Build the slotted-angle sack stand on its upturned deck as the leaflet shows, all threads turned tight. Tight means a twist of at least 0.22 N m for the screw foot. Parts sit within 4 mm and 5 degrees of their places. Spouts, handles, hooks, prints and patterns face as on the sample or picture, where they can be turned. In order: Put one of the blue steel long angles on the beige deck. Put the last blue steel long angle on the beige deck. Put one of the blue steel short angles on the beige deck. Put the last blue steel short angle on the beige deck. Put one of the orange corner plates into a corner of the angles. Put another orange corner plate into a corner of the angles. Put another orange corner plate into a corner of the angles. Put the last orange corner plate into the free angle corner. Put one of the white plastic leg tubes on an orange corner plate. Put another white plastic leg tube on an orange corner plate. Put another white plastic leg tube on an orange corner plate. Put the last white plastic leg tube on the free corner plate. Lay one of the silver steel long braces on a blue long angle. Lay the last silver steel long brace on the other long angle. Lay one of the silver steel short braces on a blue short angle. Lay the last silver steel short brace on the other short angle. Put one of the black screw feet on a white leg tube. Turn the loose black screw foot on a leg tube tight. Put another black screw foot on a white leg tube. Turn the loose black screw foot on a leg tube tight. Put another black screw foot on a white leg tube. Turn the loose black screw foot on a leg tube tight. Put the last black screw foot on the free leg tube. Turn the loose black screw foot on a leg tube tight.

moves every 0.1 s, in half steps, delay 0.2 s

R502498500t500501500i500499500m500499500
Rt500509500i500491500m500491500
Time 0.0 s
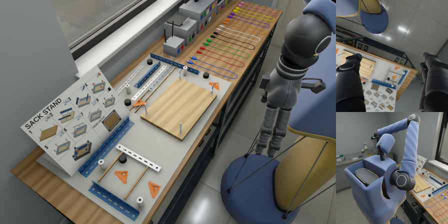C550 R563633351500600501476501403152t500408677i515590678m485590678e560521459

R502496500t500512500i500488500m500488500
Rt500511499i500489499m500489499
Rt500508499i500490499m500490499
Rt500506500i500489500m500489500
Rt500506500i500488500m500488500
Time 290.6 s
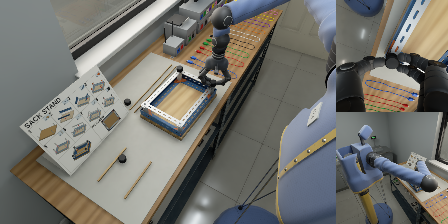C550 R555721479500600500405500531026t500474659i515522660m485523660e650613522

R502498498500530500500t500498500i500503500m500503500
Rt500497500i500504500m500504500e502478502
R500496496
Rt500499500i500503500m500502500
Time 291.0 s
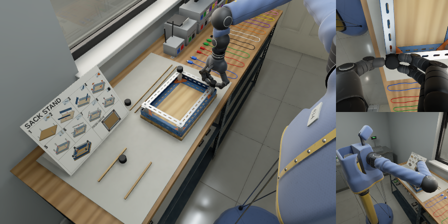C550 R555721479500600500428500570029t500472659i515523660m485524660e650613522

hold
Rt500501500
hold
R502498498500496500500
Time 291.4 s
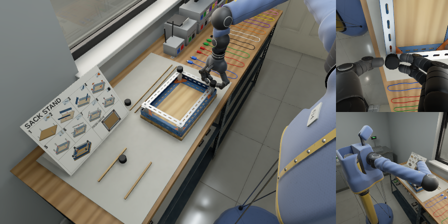C550 R555721479500600500429500570035t500470659i515528660m485527661e649610522

R502498498500468500500
R502496498500436500500
R500496498502418500500
R500498498502412500500
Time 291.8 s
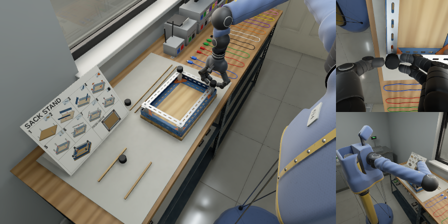C550 R555721479500600500418500557034t500471659i515528660m485527661e649610522

R502498496500410500500
R502496498500408498500
R500496498500408498500
R500498498500408500500e504492500
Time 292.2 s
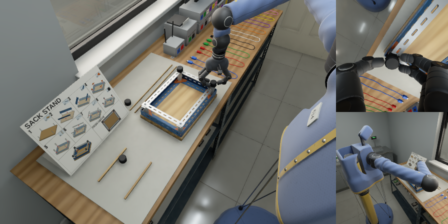C550 R555721479500600500400500494034t500471659i515528660m485527661e649611522

R500498498500408500500
R500496498500408500500
R502498498500408500500
R500496498502408500500
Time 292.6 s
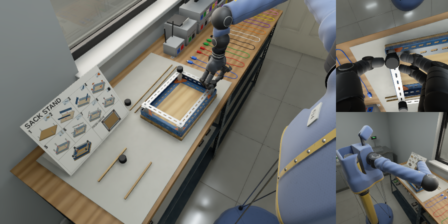C550 R555721479500600500428500430034t500471659i515528660m485527661e649610522

R500496498502406500500
R500498496500404500500
R500498496500404498500
R500496498500404500500e500494500
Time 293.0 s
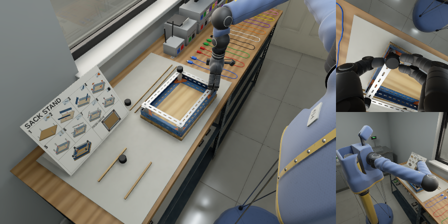C550 R555721479500600500491500400034t500471659i515528660m485527661e649611522

R498496498500404500500
R500496496500404500500
R500498496502404500500
R500498496502404500500
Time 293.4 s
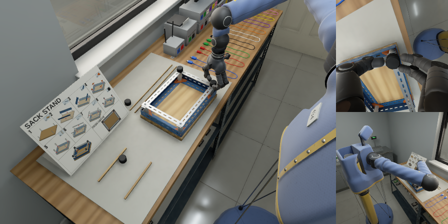C550 R554721479500600500560500420034t500471659i515528660m485527661e649610522

R500496496500404500500
R500496496500404500500
R502496496500404500500e504492500
R502498496500404498500
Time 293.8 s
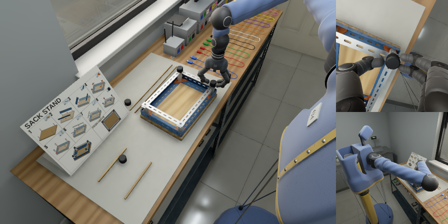C550 R554721479500600500598500481034t500471659i515528660m485527661e648611522

R500496496500404500500
R502498496500404500500
R502496496500406500500
R502496496500404500500
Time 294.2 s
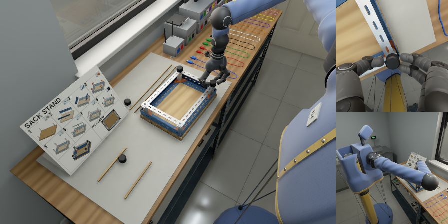C550 R554721479500600500586500551034t500471659i515528660m485527661e648610522

R502498496502404500500
R502498496502406500500t500505500i500495500m500495500
R500496496500410500500
R502496498500420500500t500505500i500495500m500494500e504496498
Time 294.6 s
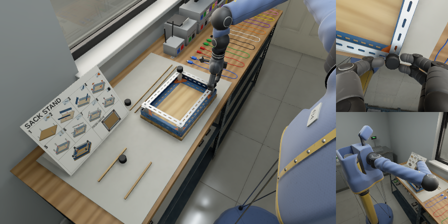C550 R555721479500600501530499595034t500471659i515528660m485527661e648610522

R502498498500452500500t500498499i500495499m500500499
R500498498500488500500t500501498i500498499m500498498
R500498498500530500500t500505497i500497498m500496497
R500496496500564500500
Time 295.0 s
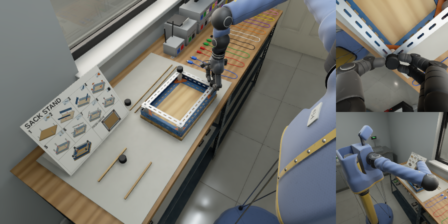C550 R555721479500600500484500599028t500473659i515523660m485524661e648610522

R500496496500584500500m500496499
R500496498500592500500t500505498i500497499m500495499
R500496498500592500500t500506497i500496498m500494498
R500496496500594502500e506494500
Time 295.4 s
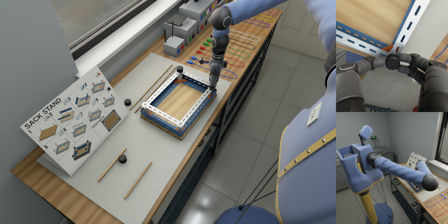C550 R554721479500600500533500595027t500474658i515523660m485524660e648610522

R500496496500594502500t500507497i500494498m500493497
R500496498500594500500
R500496496500592500500
R500496496502592500500
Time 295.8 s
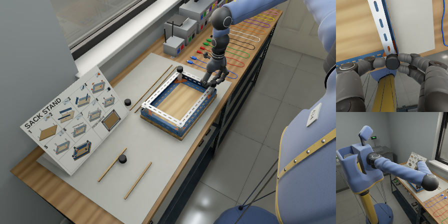C550 R554721479500600500586500550026t500475658i515523660m485524660e648610522

R500496496500594502500
R500496496500594502500
R500496498500594502500e506496498
R500496498500594500500
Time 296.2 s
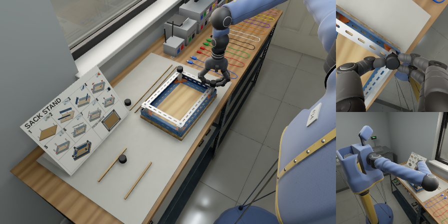C550 R554721479500600500598500482026t500475658i515523660m485523660e648611522

R500496496502594500500
R500496496502594502500
R500496498500594502500
R500496498500592500500
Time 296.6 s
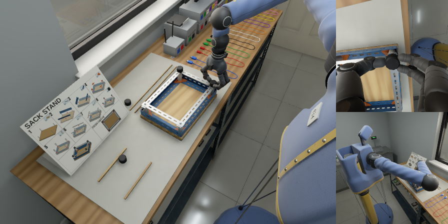C550 R555721479501600500563500422026t500474658i515523660m485523660e648610522

R500496498502592500500
R500496496502594502500e506494500
R500496496500594502500
R500496498500594500500
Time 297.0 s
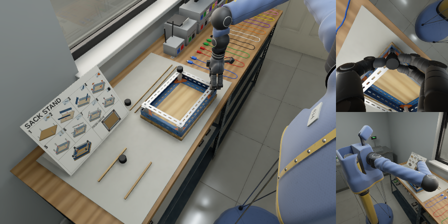C550 R555721479500600500497500400026t500474658i515523660m485523660e649611522

R500496498500594500500
R500496498502594500500
R500496498502594500500
R500496498500592500500
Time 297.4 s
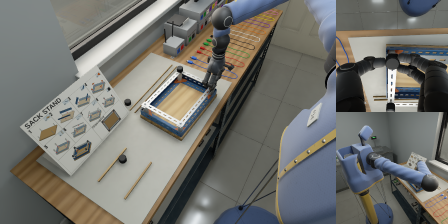C550 R555721479500600500439500421026t500474658i515523660m485523660e649611522

R500496498500594500500e508496500
R500496498500594500500
R500496498500594500500
R500496498500594500500
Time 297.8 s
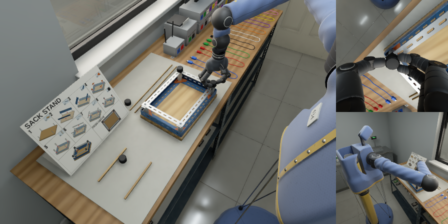C550 R555721479500600500402500480026t500474658i515523660m485523660e649611522

R500496498502592500500t500505498i500496498m500496498
R500496498502588500500t500501500i500499500m500499500
R500496498500574500500t500499500i500501500m500501500e504496500
R500496498500542500500t500498500i500503500m500503500
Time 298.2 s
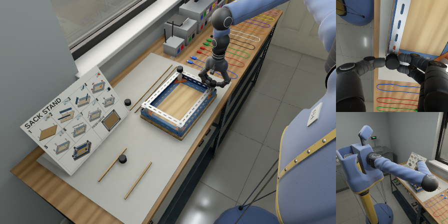C550 R555721479500600501417500555026t500474658i515522660m485523660e649611522

Rt500497500i500504500m500504500
R502498496
hold
Ri500502500
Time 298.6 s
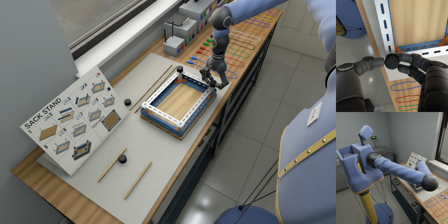C550 R555721479500600501434500575033t500471659i515526660m485526660e648611522

hold
R502496496500476500500t500501500
R502498498500444500500t500501500
R502498498500424500500
R500496498500414500500
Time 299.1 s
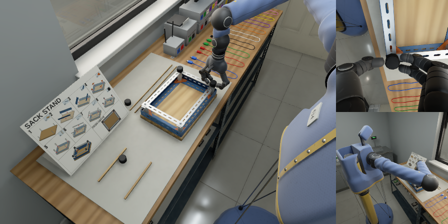C550 R555721479500600501429500570035t500470659i515528660m485527660e648611522

R500496498500408500500
R502496498500408500500
R502496498500408500500e506492500
R500498498500408500500
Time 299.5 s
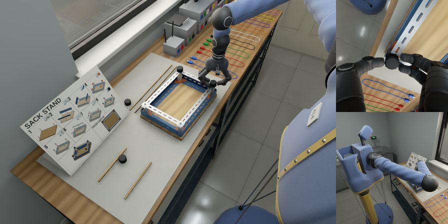C550 R555721479500600500400500506034t500471659i515528660m485527660e649611522

R498496498500406500500
R500496498500406498500
R500498498502408500500
R500498498502408500500
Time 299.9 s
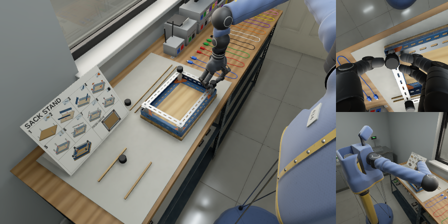C550 R555721479500600500420500440034t500471659i515528660m485527660e649610522

R502496498500406500500
R500496498500406500500e506492500
R500498498500404500500
R498496496502404500500
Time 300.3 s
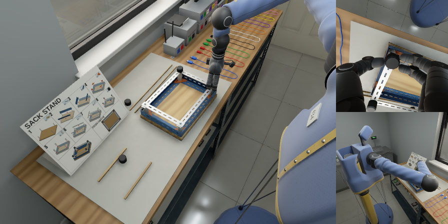C550 R555721479500600500478500402034t500471659i515528660m485527660e649611522

R500498496502404498500
R500496498500404500500
R500496496500404500500
R502498496500404500500
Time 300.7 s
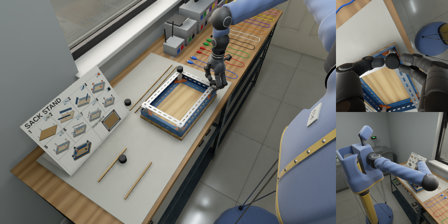C550 R554721479500600500541500409034t500471659i515528660m485527660e648610522

R500498496500404500500
R500496496502404500500e502494500
R500496496502404500500
R500496496500404500500
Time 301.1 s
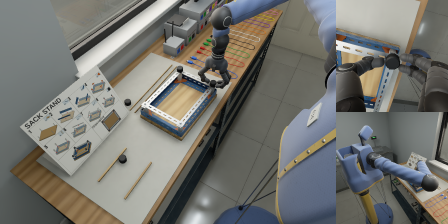C550 R554721479500600500595500468034t500471659i515528660m485527660e649611522

R502498496500404498500
R502498496500404500500
R500496496500406500500
R500496496500406500500
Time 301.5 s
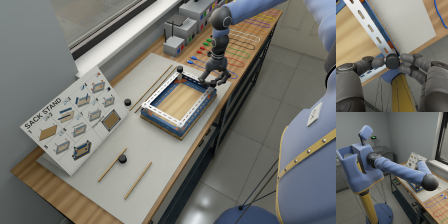C550 R554721479500600500592500540034t500471659i515528660m485527660e648610522

R502498496500404500500e504494500
R502498496502404500500t500502500i500498500m500498500
R500494498502408500500t500505500i500495500m500495500
R504496496500414498500i500495500m500495500
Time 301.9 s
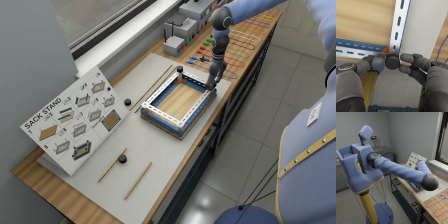C550 R555721479500600500542500591034t500471659i515528660m485527660e648610522

R502498496500442500500t500499500i500495500m500495500
R502498498500476500500t500499499i500499499m500499499
R502498498500518500500t500502498i500498498m500497498
R500498496500554500500t500506497i500496498m500496498
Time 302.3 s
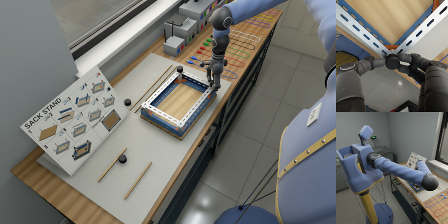C550 R555721479500600501491499600029t500473659i515523661m485524661e648610522

R500496496500578500500t500508497i500495498m500494498
R500496498500590502500
R500496498500594502500i500494498m500493498e506498498
R500496498500594500500
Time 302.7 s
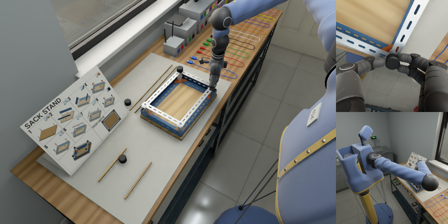C550 R555721479500600500534500594027t500474658i515523660m485524660e648610522

R500496498500594500500
R500498496500594502500
R500498498500596502500
R500498498500594500500
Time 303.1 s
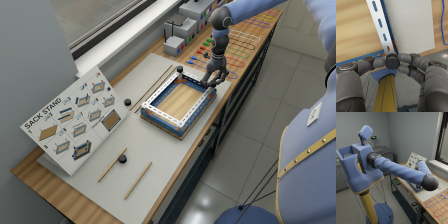C550 R554721479500600500587499549027t500474658i515523660m485523660e648610522

R500498498500594500500e502496500
R500496498500594502500
R500496498502594502500
R500498498502596502500
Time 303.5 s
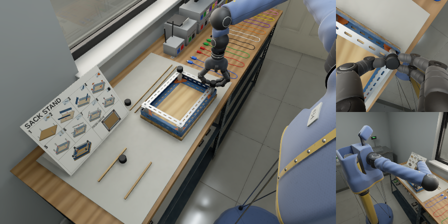C550 R555721479501600500598499479027t500474658i515523660m485523660e648611522

R500498498500596502500
R500498498500594500500
R500498498500594500500e504496500
R500496498502594502500
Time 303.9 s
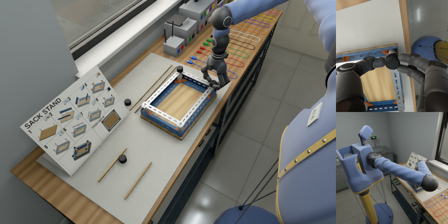C550 R555721479500600500559500420027t500474658i515523660m485523660e649611522

R500496498502594502500
R500498498500594500500
R500498498500596500500
R500496498502596500500
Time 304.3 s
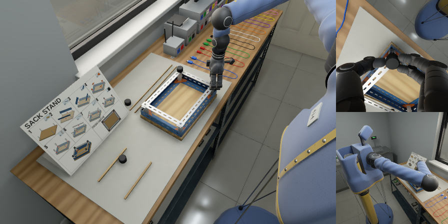C550 R555721479500600500492500400027t500474658i515523660m485523660e649611522

R500496498502594500500
R500498496500594500500
R500498496500596500500
R500496498500596500500
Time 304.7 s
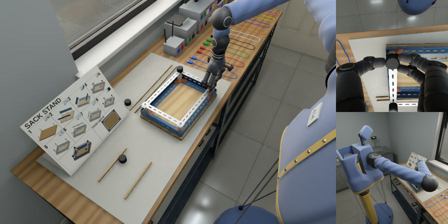C550 R555721479500600500435500424027t500474658i515523660m485523660e649611522

R500496496502594500500
R500498496502594500500
R500496496500594500500
R500496496500594500500t500505498i500496498m500496498
